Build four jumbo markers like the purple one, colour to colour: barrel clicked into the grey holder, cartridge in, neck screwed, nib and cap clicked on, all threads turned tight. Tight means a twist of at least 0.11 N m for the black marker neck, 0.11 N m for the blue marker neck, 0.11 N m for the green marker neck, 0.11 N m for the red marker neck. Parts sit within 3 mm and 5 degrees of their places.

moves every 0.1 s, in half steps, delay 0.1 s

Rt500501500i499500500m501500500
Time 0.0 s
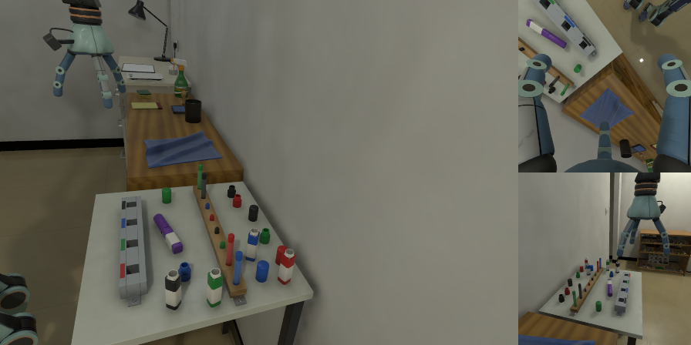C527 R408550428499600500435499576142t500418647i571541647m429541647e330455409

Rt500512500i490494500m510494500
R500502500
Rt500511499i491495499m509495499
Rt500507499i491495499m509495499
Rt500506500i490495500m510495500
Rt500505500i490494500m510494500
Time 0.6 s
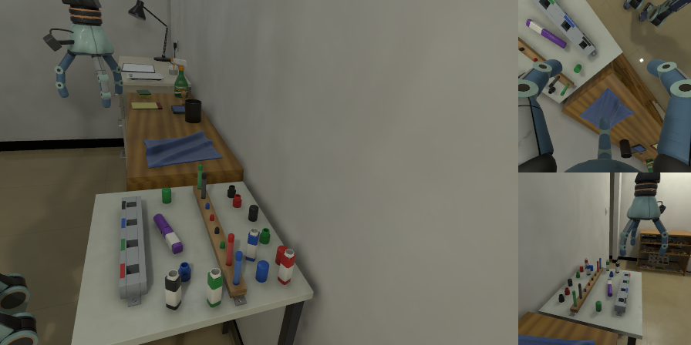C527 R408550428499600500435499576119t500433646i558534647m442534647e330455409

Rt500505500i489494500m511494500
Rt500507500i490494500m510494500
Rt500508500i490494500m510494500
Rt500509500i490494500m510494500
Rt500509500i490494500m510494500
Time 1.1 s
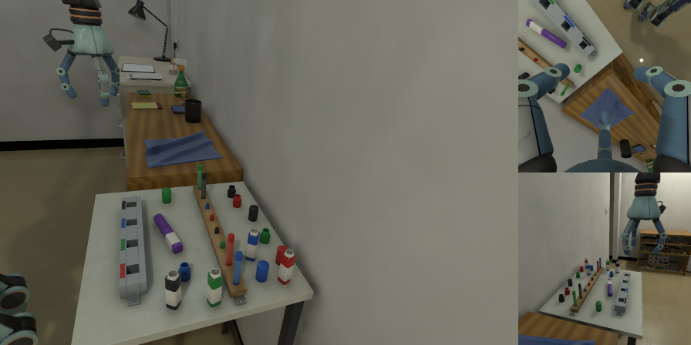C527 R408550428499600500435499576089t500442647i543525647m457525647e330455409

Rt500509500i490494500m510494500
Rt500510500i490494500m510494500
Rt500512500i490494500m510494500
Rt500512500i496497500m504497500
Rt500512500i496498500m504498500
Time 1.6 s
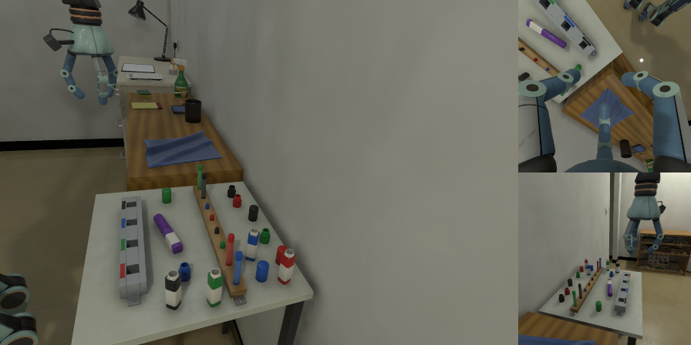C527 R408550428499600500435499576056t500457647i528516647m472516647e330455409

Rt500501500
Rt500511496i483490493m517490493
Rt500505500i499500500m501500500
Rt500514497i486492494m514492494
Rt500500502i508504503m492504503
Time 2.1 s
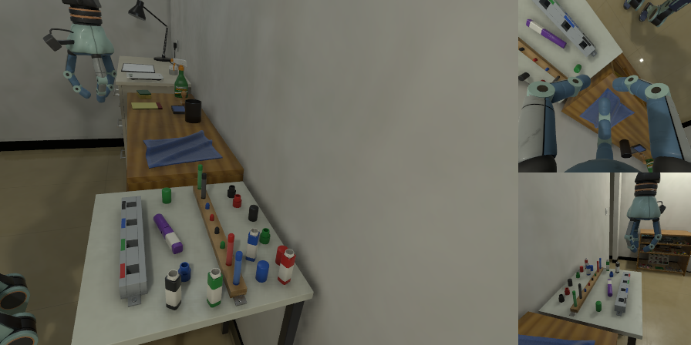C527 R408550428499600500435499576029t500472645i517510644m483510644e330455409

hold
Rt500495502
hold
hold
hold
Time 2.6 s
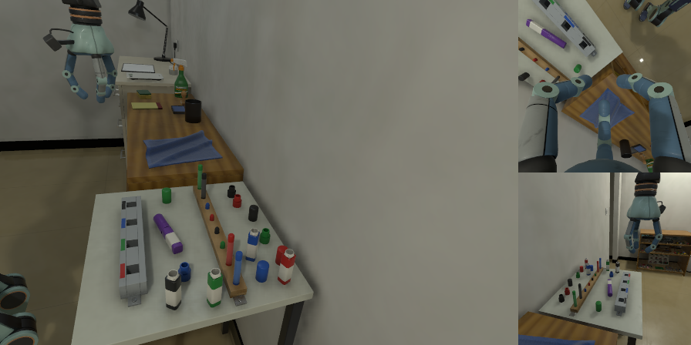C527 R408550428499600500435499576040t500472647i525514647m475514647e330455409

hold
B501497498
B502493494
B504488489
B505483486
B506478483
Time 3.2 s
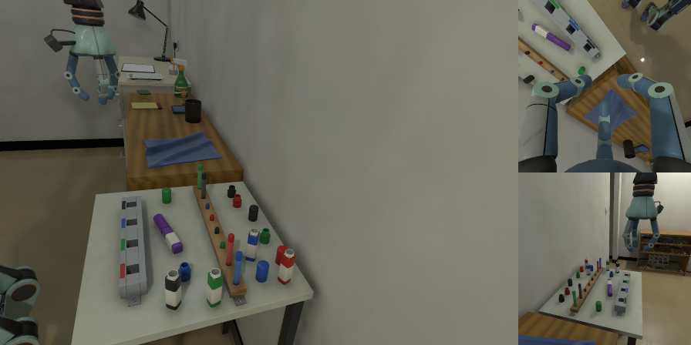C527 R412550424499600500437499577040t500472647i525514647m475514647e333455407

B507474479
B508471476
B509469474
B509467472
B509465471
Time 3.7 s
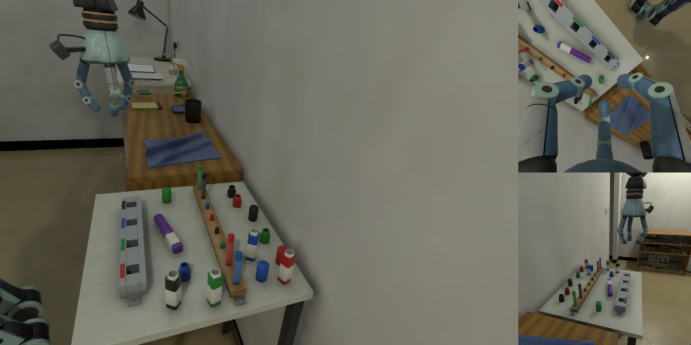C527 R426550406499600500444499583040t500472647i525514647m475514647e346455397

B510463469
B510462469
B510463469
B510465471
B510466472
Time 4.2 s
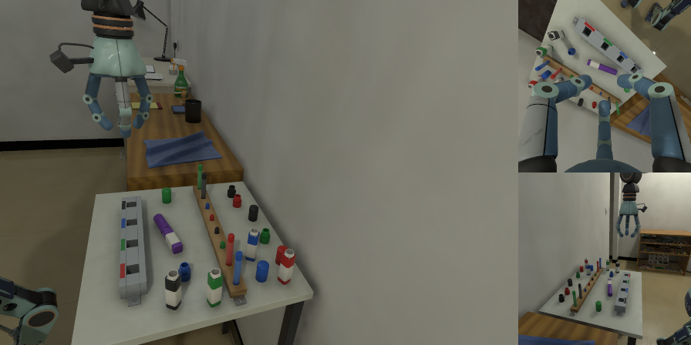C527 R443551380499600501454499589040t500472647i525514647m475514647e362455381

B509469474
B507472476
B506475479
B506479483
B505483486
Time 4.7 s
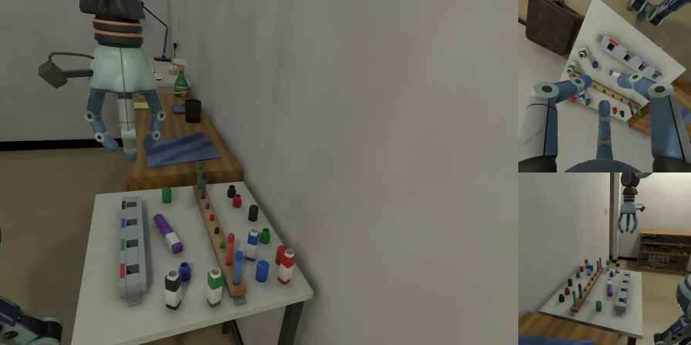C527 R454551358499600501462499593040t500472647i525514647m475514647e374455366

B504487489
B503492493
hold
hold
hold
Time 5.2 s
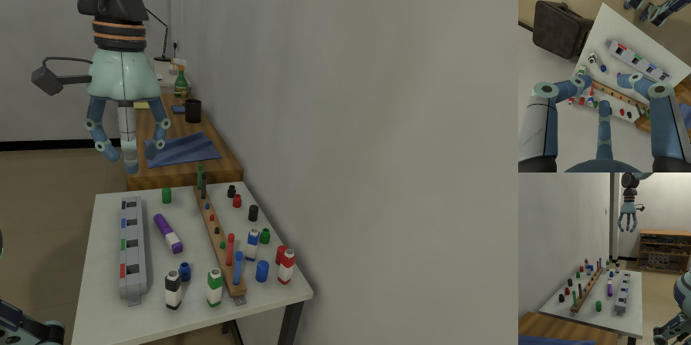C527 R457551352499600501465499594040t500472647i525514647m475514647e378455361

hold
hold
R506506500
R511518500500502500500
R521544498500506500500
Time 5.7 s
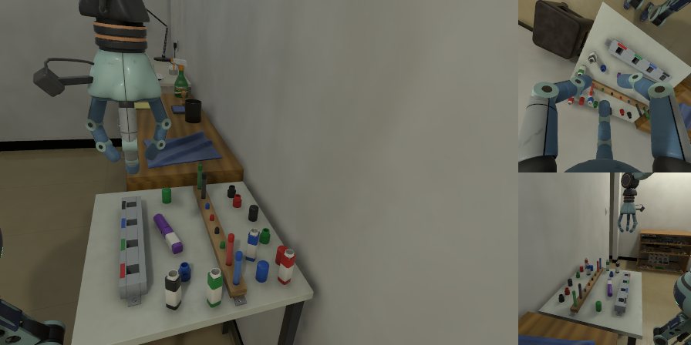C527 R458552352499600500465499594040t500472647i525514647m475514647e378455361

R527572498500506500500
R532596498500508500500
R534610499499510499500
R534614499500508497500
R532614498500508497500
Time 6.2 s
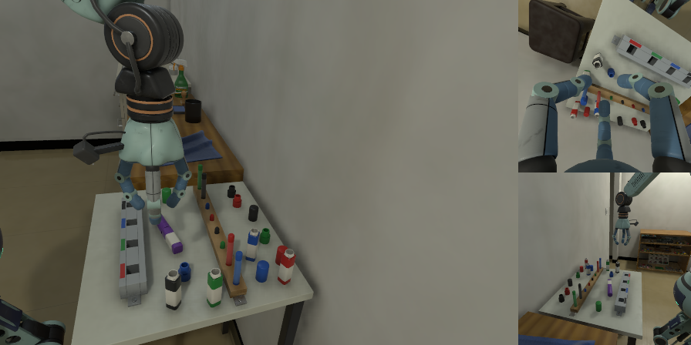C527 R466575351499600500472500596040t500472647i525514647m475514647e394461359

R530604498500508497500
R525586499500508497500
R517560500
R510538498500504500500
R506518500
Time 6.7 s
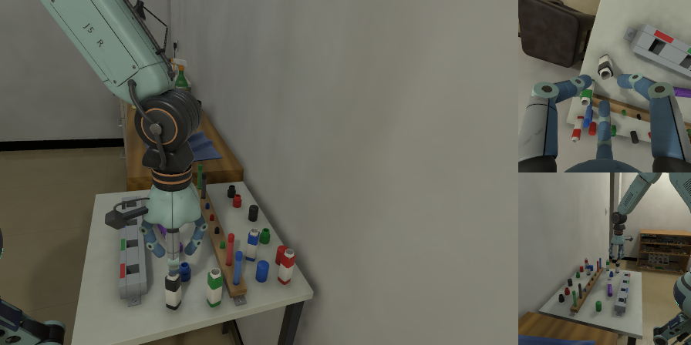C527 R473598351500600500478500598040t500472647i525514647m475514647e412472358

hold
hold
hold
R493506499
R489516497
R490530499
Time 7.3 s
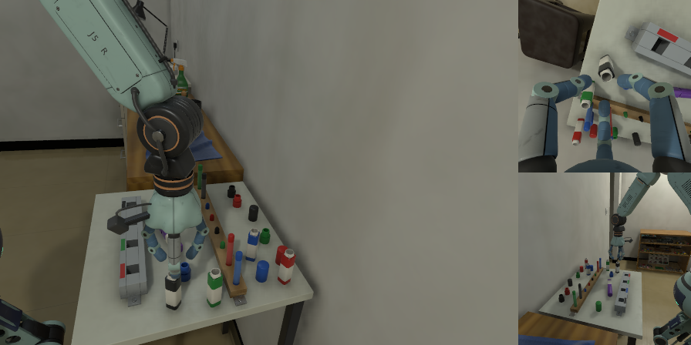C527 R472600351500600500479500598040t500472647i525514647m475514647e414474358

R494544500
R500546500
R500540500
R500524500
hold
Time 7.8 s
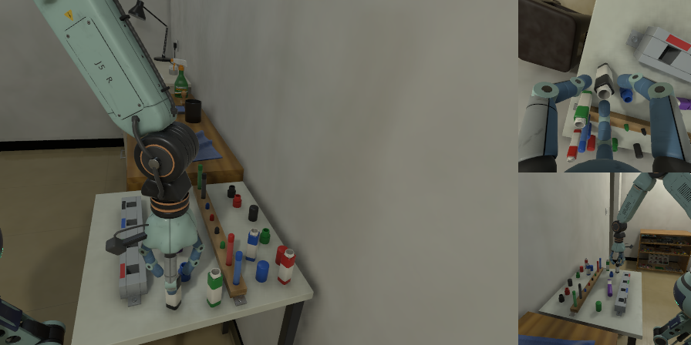C527 R471611351500600500479500598040t500472647i525514647m475514647e419478357

hold
hold
Rt500505500i496498500m505498500
hold
Rt500505500i495498500
Rt500505500i495498500m504497500
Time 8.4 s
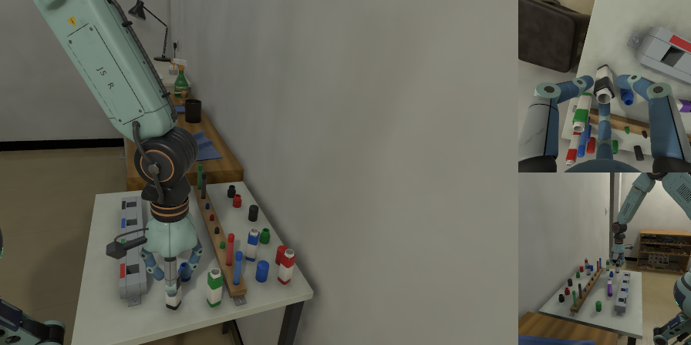C527 R471611351500600500479500598034t500475647i522513647m478513647e420479357

Rt500505500i496498500m504497500
Rt500505500i496497500m504497500
Rt500500499i496497500m500500499
Rt500499499i496497500m500500499
Rt500503499i499499499m503498499
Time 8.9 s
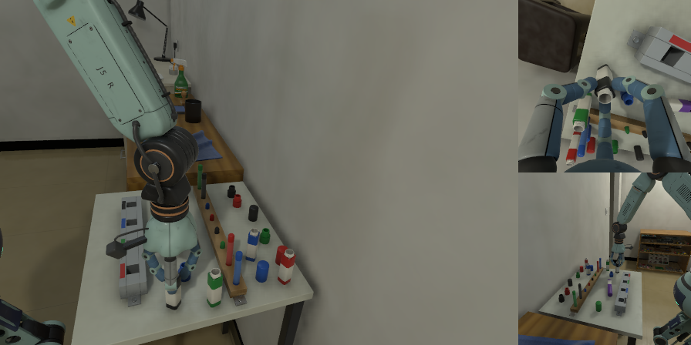C527 R471611351500600500479500598025t500479647i517510647m481511647e420479357

Rt500513496i489494494m514491494
Rt500519492i481490488m522487488
Rt500520490i479488486m524485485
R499498501i480489487
R499496501t500518491m523484486
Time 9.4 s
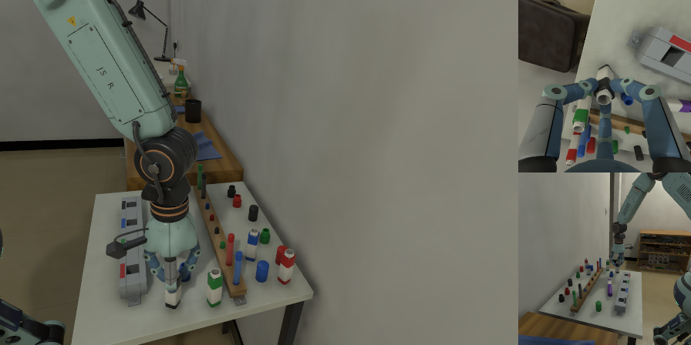C527 R471611351500600500479500598021t500482646i514508645m483511646e420479357

R499488501i481489488
R497478503500498500500m522484486
R489466517500492500500
R475456537500486500500
R460452559500480500500
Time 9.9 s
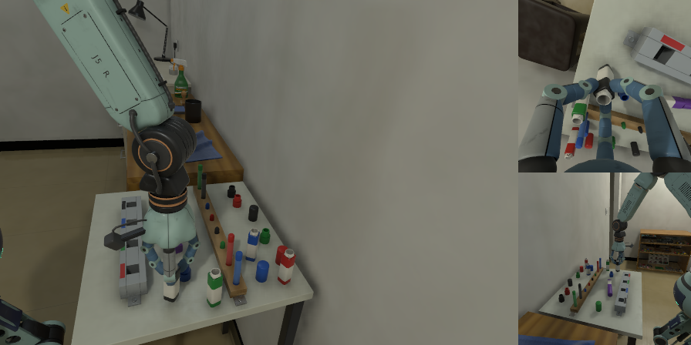C527 R470607352500600500477500597020t500482646i514508645m483511646e416476358

R447458579500476500500
R441468590500476500500t500519490i479489487m523482484
R437476595500476500500t500522489i476488485m526480482
R434482598501474501500t500524487i474486482m528479479
R436486596501474501500t500525486i473485481m530478477
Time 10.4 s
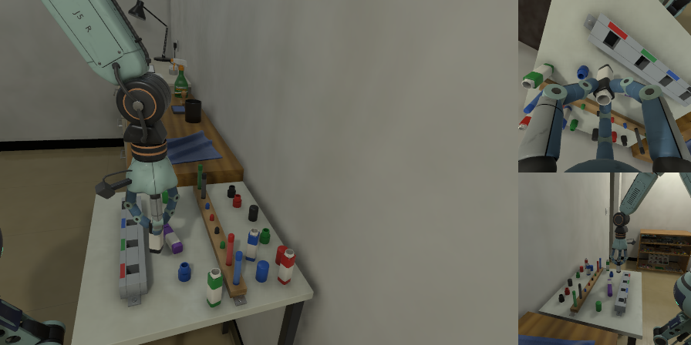C527 R455596374501600499456501590020t500482646i513508645m483511646e402465368

R437488598501474501500
R436492599501474501500
R434496598501474501500
R434502600501474501500
R440512592501476501500
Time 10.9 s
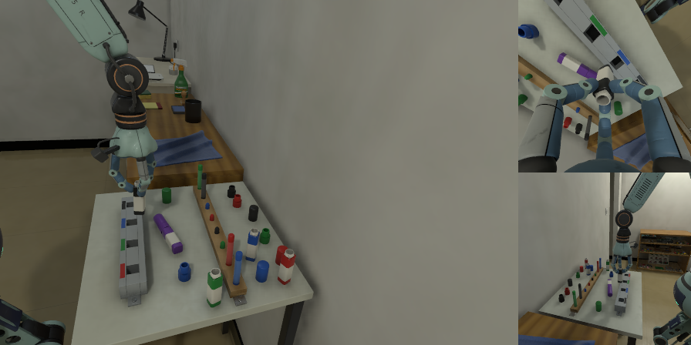C527 R438593401501600499435501576019t500482646i513508645m483510646e391461376

R448522578501480501500
R463528556501484501500i475486482
R481530532501488501500
R495522511t499523487i477488485m527479480
R499512504501498501500t499518491i483491490m522482485
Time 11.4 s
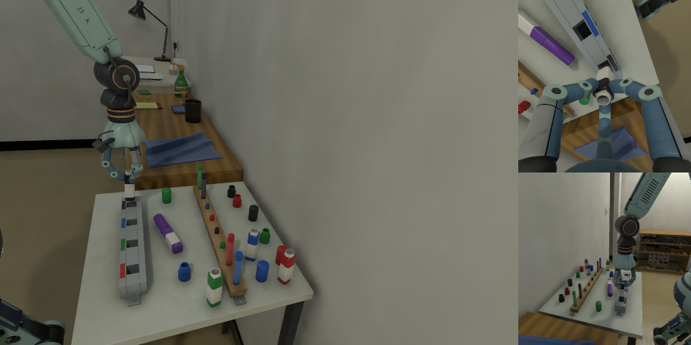C527 R426599418501600499423501564019t500482646i513508645m483510646e391464386

Rt499518491
Rt499518491
Rt499519491
R500500497501500496500
R498504493503500491500
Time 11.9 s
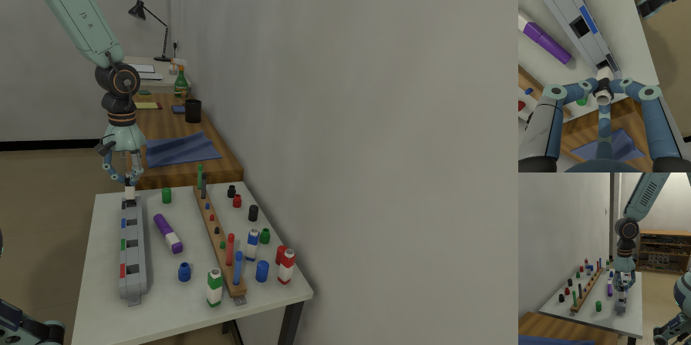C527 R425601419500600500422500563020t500481646i513508645m482510646e392465387

R497506492504498490500
R497508494
R500510497500500497500
R500510500
R500510500
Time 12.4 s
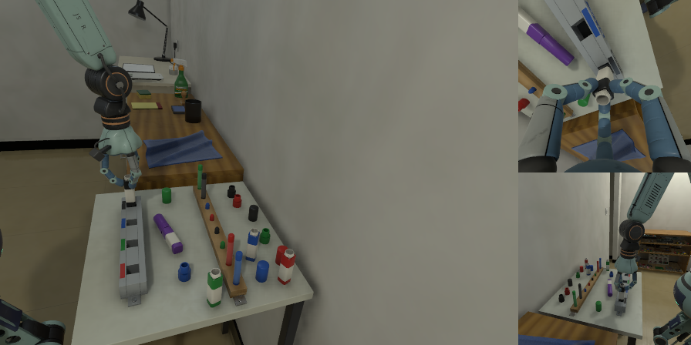C527 R425602417506600502422504562020t500481647i513508645m482510646e391464386

R500512500t499519490i484490491
R500512500
R500510500
R500510500
R500512500
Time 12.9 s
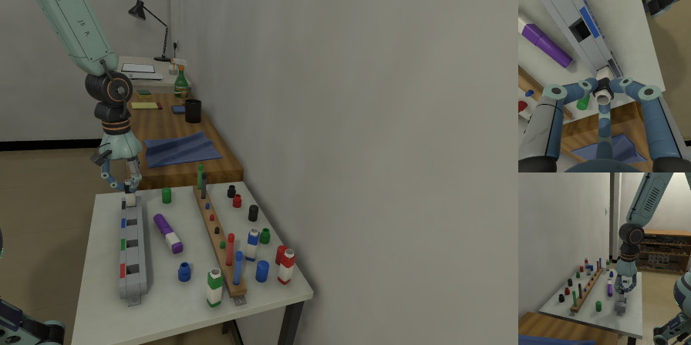C527 R425605417506600502422504562020t500481647i513508645m482510646e393466388

R500514500t499522488i481489488m526481482
R500516500t499524486i479488486m528479479
R500514500t499526484i476486483m531478476
R500514500t499526485
R500518500t499525485i477486484m530478476
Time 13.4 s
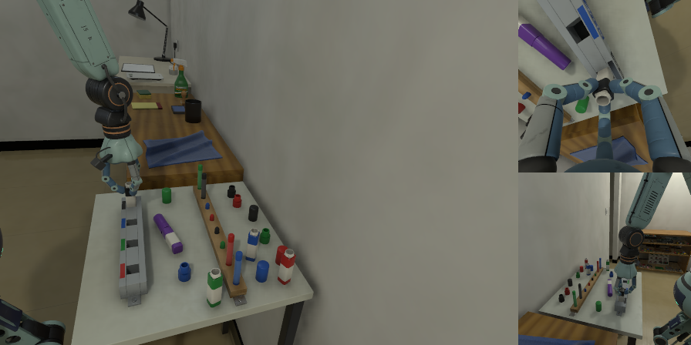C527 R425608418506600502422504562019t500482646i512508645m482510646e395467389

R500520500t499525486i478486485m530478477
R499522499i474484480m531482478
R500520500
R500520500
R500514500
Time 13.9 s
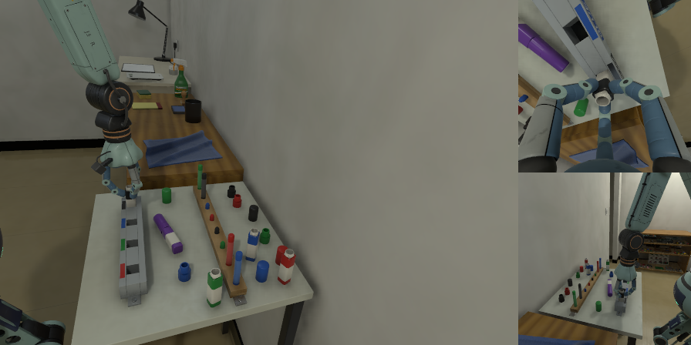C527 R425610418507600502422504562019t500482646i512508644m483510646e397469391

R500508500
R500504500
R500500500
R500496500
Rt500524487i475485481m530482479
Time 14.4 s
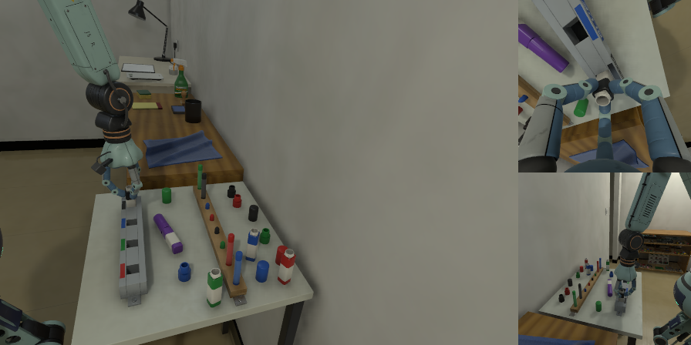C527 R425610417506600502422504562019t500482646i512507644m483510646e396469391

Rt500523487i475485482m529482480
Rt500525486i474484480m531481478
hold
Rt500517491i482489488m522487487
R500498500500498500500t500504499i495497498m506497498
Rt500498500i501501500m499501500
R500496500t500497500i503502500m497502500
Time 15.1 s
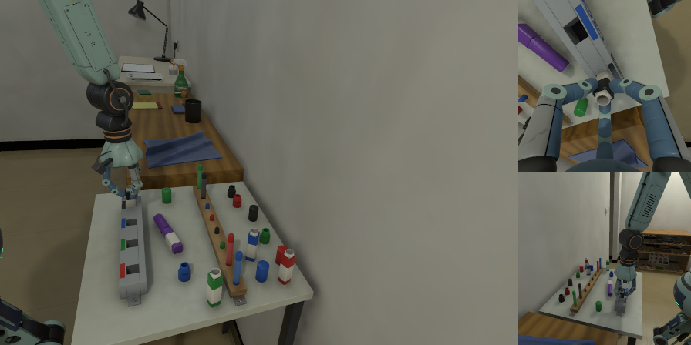C527 R425610417506600502422504562021t500481647i513508645m482511647e396468391

R500490500t500494500i507504500m495503500
R500478500500502500500t500491499i510505500m493503499
R506460497500508500500t500493500i508504501m495502500
R522438491501520501500t500497500m498501500
R545426482503530503500i502501501
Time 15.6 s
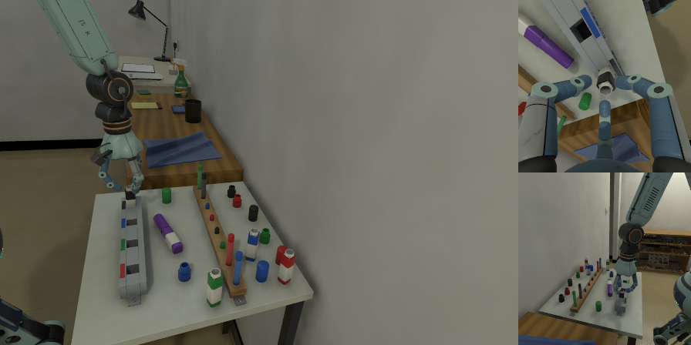C527 R427603417506600502425504566040t500471646i523513646m475515646e393465388

R579440470502538504500
R607460461500542503500
R618482458500542503500
R622498456500542503500
R619508456499542501500
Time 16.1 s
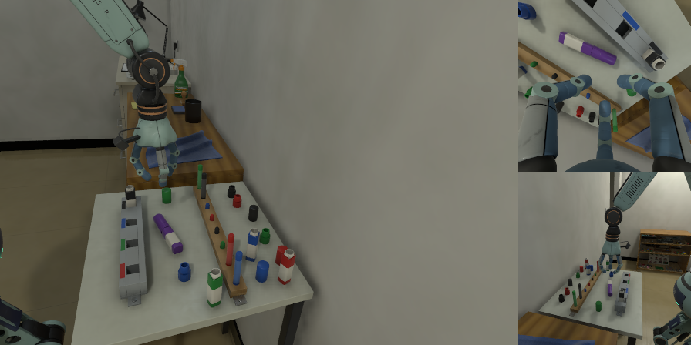C527 R452591408503600502454500589041t500472646i524514646m475515647e395464379

R619514456500542500500
R618518458500542500500
R619520456499544501500
R619520456499544501500
R618520458500542500500
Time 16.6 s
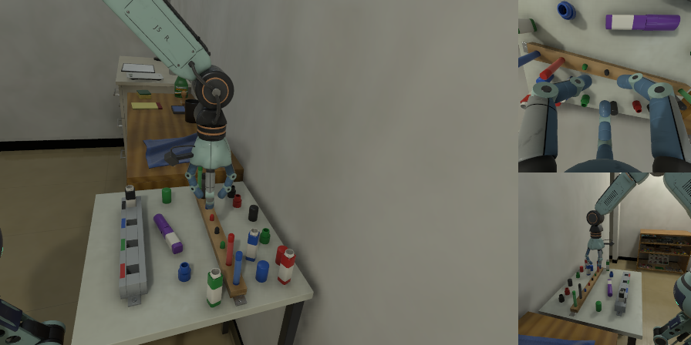C527 R485595396501600500493500600041t500472646i524514647m475515647e415478378

R605522462500538500500
R588524468500532500500
R558524480499522499500
R531520491500514497500
R513512495
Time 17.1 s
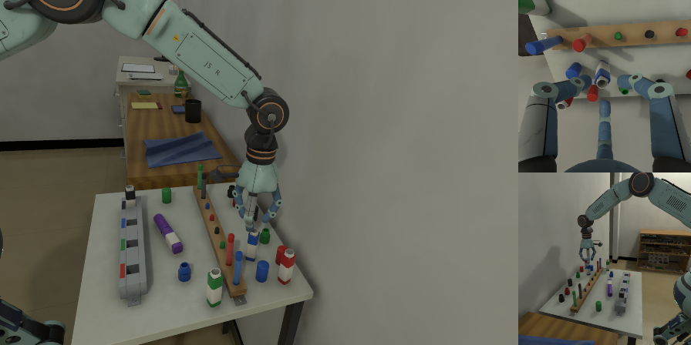C527 R508601388500600500522500597041t500472646i524514647m475515647e432496374

hold
hold
hold
hold
R500522500
R499542499
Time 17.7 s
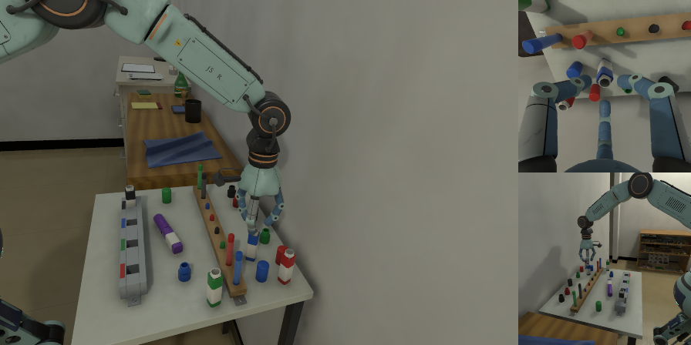C527 R509602387500600500524500597041t500472646i524514647m475515647e433498374

R499546499499502501500
R500532500
R500518500500500500500
hold
hold
